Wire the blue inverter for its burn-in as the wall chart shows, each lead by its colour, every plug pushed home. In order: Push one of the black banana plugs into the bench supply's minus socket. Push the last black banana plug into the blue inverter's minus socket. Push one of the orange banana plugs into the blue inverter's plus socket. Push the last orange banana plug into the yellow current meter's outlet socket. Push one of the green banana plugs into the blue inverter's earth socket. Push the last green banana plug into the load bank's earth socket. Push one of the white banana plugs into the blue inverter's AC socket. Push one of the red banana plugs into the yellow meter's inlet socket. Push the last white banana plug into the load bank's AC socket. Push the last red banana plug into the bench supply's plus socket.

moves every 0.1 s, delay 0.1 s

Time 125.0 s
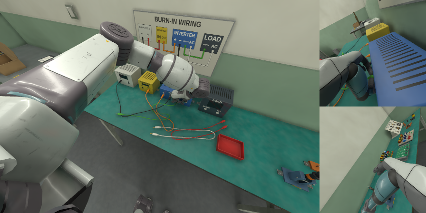C551 R648582227498518598599513500119t521486652i530630654m506630655e541641131 L530649380504599514596500470002t523457632i528425635m509444578e456543360 E526551

L500500500m500501506
Lt501500501i499500501m500502509
L500499500t501501501m500502509
L499494499m500500508
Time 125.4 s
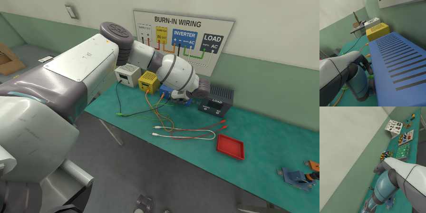C551 R648582227497518598599513500119t521486652i530630654m506630655e541641131 L530649380504599514596501470004t523459632i527424635m509446584e456543360 E526551

L498488497m500499506
L496484491500497500500
L493482486500494500500
L487484482500490500500
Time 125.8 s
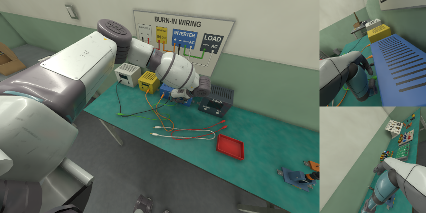C551 R648582227497518598599513500119t521486652i530630654m506630655e541641131 L529645379504599514596500472004t524459633i527424636m509446592e454541360 E526551

L480487480500485500500t501501500i500499500
L472492483500482500500e483493501
L466495487500481500500e482484501
L462497491499480501500t500501500e478487500
